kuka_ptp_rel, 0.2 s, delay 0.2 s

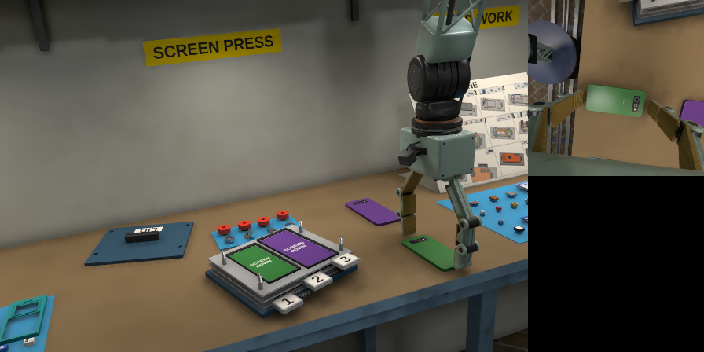R joints 105 33 124 0 23 -105, -125 -595 819, 0 0 -100, 1 -100 0, 153. Torso joints 27. Base. Camera 442 105 1277, -29 -91 -31, -94 33 -9

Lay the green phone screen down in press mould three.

PTP_REL {A1 0.00, A2 0.03, A3 -0.05, A4 -0.01, A5 0.04, A6 0.01}
GRIP(112.9)
